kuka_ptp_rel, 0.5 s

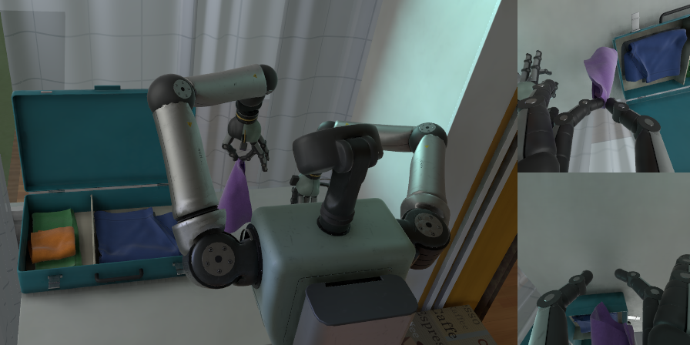R joints 103 34 -116 93 -62 15 -28, 570 -165 185, 0 17 -99, -100 4 1, 32, tips 0 -26 145, 23 102 130, 0 24 146, -23 102 129. L joints 132 14 -115 92 -72 33 57, 559 53 417, 14 -1 -99, 34 94 4, 0, tips 0 11 143, 23 -77 145, 0 -7 144, -23 -78 145. Torso joints 785. Base. Camera -670 447 1320, 76 -28 -59, -26 -96 13

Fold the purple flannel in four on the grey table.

R: PTP_REL {A1 -2.91, A2 4.31, A3 4.89, A4 1.94, A5 6.55, A6 2.40, A7 1.09}
R: GRIP(32.5)
L: GRIP(0.0)
